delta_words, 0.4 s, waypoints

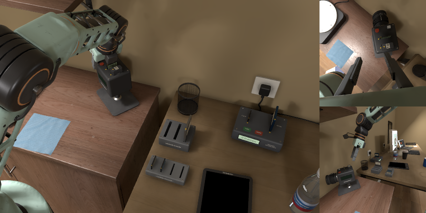R -192 669 797, -24 89 38, 84 0 54, 53. Camera 912, -1 74 67, 100 1 0

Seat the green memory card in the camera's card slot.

done
